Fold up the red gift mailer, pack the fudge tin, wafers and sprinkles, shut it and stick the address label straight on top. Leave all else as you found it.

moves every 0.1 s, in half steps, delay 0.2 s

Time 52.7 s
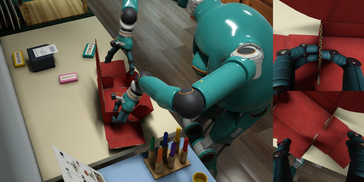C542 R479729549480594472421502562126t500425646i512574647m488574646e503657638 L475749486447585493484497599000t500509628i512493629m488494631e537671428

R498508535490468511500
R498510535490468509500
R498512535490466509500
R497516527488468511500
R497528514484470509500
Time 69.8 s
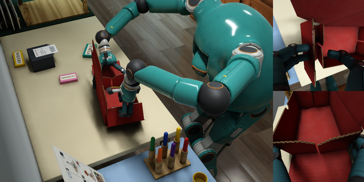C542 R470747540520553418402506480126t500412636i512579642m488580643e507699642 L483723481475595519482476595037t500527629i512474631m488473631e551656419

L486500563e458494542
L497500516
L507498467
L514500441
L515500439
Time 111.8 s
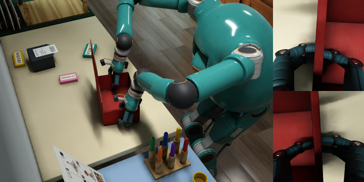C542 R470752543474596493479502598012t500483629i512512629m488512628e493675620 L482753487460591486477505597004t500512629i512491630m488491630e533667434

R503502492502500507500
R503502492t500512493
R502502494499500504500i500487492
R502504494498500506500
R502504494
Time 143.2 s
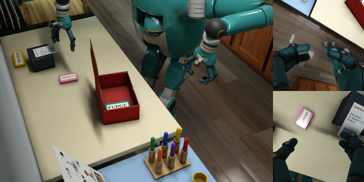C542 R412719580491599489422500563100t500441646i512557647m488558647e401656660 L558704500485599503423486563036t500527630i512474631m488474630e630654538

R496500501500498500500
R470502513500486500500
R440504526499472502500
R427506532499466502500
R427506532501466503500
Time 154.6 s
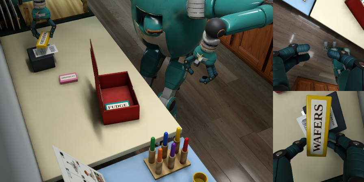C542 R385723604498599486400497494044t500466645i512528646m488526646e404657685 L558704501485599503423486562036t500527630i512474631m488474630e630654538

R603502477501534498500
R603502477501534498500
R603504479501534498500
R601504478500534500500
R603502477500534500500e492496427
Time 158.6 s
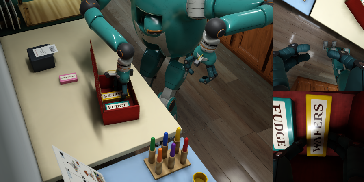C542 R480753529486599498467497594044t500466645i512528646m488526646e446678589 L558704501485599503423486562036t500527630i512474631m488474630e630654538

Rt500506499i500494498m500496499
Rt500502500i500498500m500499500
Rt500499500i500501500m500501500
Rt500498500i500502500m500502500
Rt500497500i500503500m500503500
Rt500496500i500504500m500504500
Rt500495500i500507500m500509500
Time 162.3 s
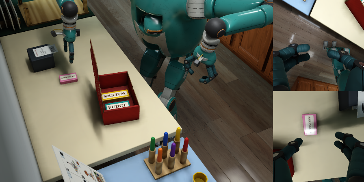C542 R418728567488599497470500595076t500453646i512546646m488546646e403662640 L558704501485599503423486562036t500527630i512474631m488474630e630654538

hold
hold
hold
hold
R498538499497502501500
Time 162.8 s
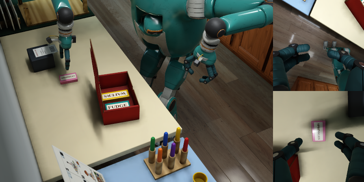C542 R415730560487599496469500595076t500453646i512546646m488546646e405663634 L558704501485599503423486562036t500527630i512474631m488474630e630654538

R497572497497504501500e500524494
R499572497e501526492
R501554498
R500546500
R500538500
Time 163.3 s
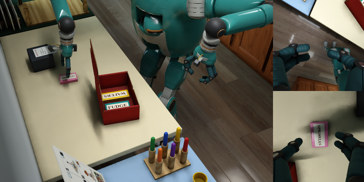C542 R415743559486599495471500596076t500453646i512546646m488546646e405668633 L558705501485599503423486562036t500527630i512474631m488474630e630653539

R500540500
R500538500
R500522500
hold
R500500500
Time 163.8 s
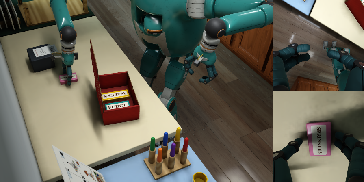C542 R415753559486599495471500596076t500453646i512546646m488546646e405674631 L558704501485599503423486562036t500527630i512474631m488474630e630653539

hold
Rt500504500i500495500m500496500
Rt500505500m500495500
Rt500505500i500495500m500495500
Rt500505500i500495500m500495500
Rt500505500i500495500m500495500
Rt500505500i500495500m500495500
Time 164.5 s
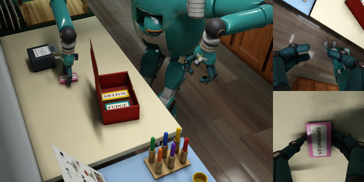C542 R415754559486599495471501596067t500457646i512542646m488542646e405675631 L558704501485599503423486562036t500527630i512474631m488474630e630653539

Rt500505500i500495500m500495500
Rt500505500i500495500m500495500
Rt500505500i500495500m500495500
Rt500501500i500495500m500495500
Rt500502500i500499500m500499500
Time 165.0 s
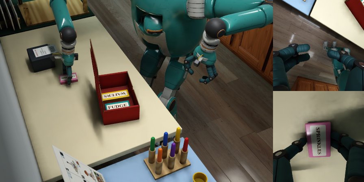C542 R415754559486599495471501596054t500464646i512535646m488535647e405674631 L558704501485599503423486562036t500527630i512474631m488474630e630653539

Rt500506499i500497500m500497500
Rt500510498i500495499m500495499
Rt500510498i500494499m500494499
R500496500t500510498i500492499m500492499
R500478500
R500454500
R500430500
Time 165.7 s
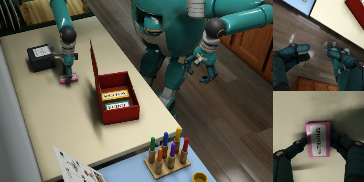C542 R415753559486599495471500596050t500466645i512533647m488534647e405674631 L558704501485599503423486562036t500527630i512474631m488474630e630653539

R502414501
R501410503
R501416503
R502448501
R500482500
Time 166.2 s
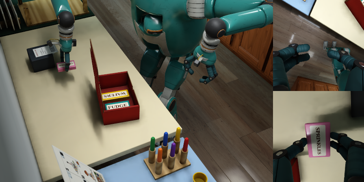C542 R415732559486599495471501596050t500466645i512533647m488533647e404665634 L558704501485599503423486562036t500527630i512474631m488474630e630653539

hold
hold
R535500527e497486514
R571498552500502500500
R582496563
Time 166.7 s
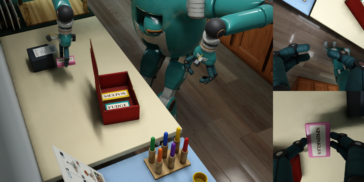C542 R416728560486599495471501596050t500466645i512533647m488533647e405662634 L558705501485599503423486562036t500527630i512474631m488474630e630653538

R582496563500502500500
R582498563
R583498561503502499500
R583496559e505486493
R584496551501502498500e512484479
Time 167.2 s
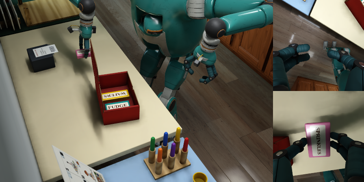C542 R439727577486599495473501596050t500466645i512533647m488533647e403659640 L558704501485599503423486562036t500527630i512474631m488474630e630654539

R589498525501504498500
R586496490
R568496450503502499500
R547494419
R535496406500502500500
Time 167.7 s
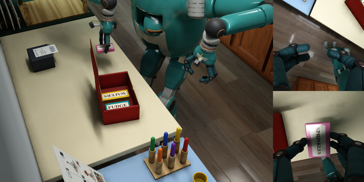C542 R462726583486599496475501597050t500466645i512533647m488533647e408656630 L558704501485599503423486562036t500527630i512474631m488474630e630653539

R530496402
R527496399498502499500e552502436
R525496399e558502438
R522498400
R519498398498500499500
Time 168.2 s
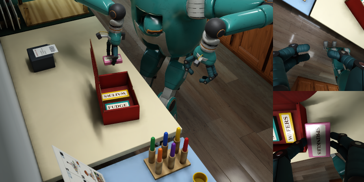C542 R471725559486599496477500597050t500466645i512533647m488533647e421658609 L558705501485599503423486562036t500527630i512474631m488474630e630654538

R516502400
R516502400
R516502400
R513502401
R510508417
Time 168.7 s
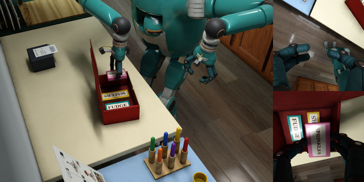C542 R477725529487599497477500597050t500466645i512533647m488533647e440661593 L558704501485599503423486562036t500527630i512474631m488474630e630654538

R509518433
R505528443
R499550461
R494572481
R493572491
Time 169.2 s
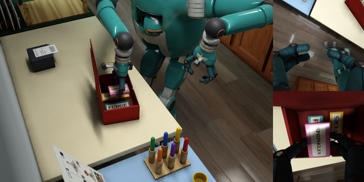C542 R479729510487599497477500597050t500466645i512533647m488533647e465668583 L558704501485599503423486562036t500527630i512474631m488474630e630654538

R495560496
R499546497
R498530499
R498516499
R500504500
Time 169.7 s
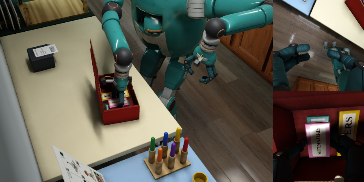C542 R478746507487599496477501597050t500466645i512533647m488533647e471679582 L558704501485599503423486562036t500527630i512474631m488474630e630654538

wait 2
Rt500507499i500495499m500495499
Rt500502500i500498500m500498500
Rt500499500i500501500m500501500
Rt500498500i500502500m500502500
Rt500497500i500503500m500503500
Rt500496500i500504500m500504500
Rt500495500i500505500m500505500
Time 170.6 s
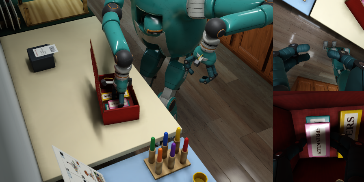C542 R478748507486599496477501597054t500464646i512535647m488535647e471680582 L558704501485599503423486562036t500527630i512474631m488474630e630654539

hold
hold
hold
R500494500
R502464501
R503432503
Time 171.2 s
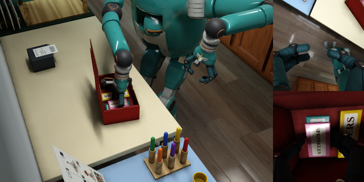C542 R478747507486599496477501597064t500459646i512540647m488540647e471680582 L558704501485599503423486562036t500527630i512474631m488474630e630654539

R504416508500498500500
R504420514500494500500t500504500i500496500m500496500
R501438528500484500500t500512500i500488500m500488500
R497462545502476501500t500502500i500499500m500499500
R495478557502470501500t500505499i500496499m500496499
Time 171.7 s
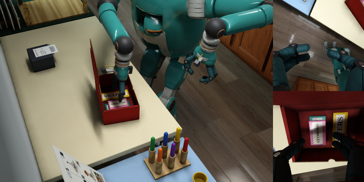C542 R479731509486599495475501597063t500459646i512540647m488540647e465669583 L558704501485599503423486562036t500527630i512474631m488474630e630654539

R493488561500466500500t500505500i500495500m500495500
R495494562500464500500t500504500i500496500m500496500
R496494560503464499500t500501500i500499500m500499500
R496494560503464499500t500501500i500499500m500499500
R495494562502464501500t500505499i500496499m500496499
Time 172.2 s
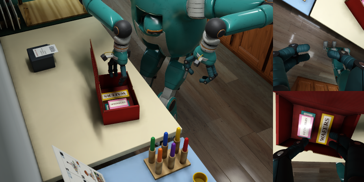C542 R478724524487599491448501586045t500469645i512531647m488531647e444662591 L558704501485599503423486562036t500527630i512474631m488474630e630654539

R494494559502466501500t500501500i500499500m500499500
R494494559500466500500t500504499i500497499m500497499
R496494560500466500500t500500501i500500501m500500501
R494494559502466501500t500504500i500497500m500497500
R494494559502464501500t500499500i500500501m500499500
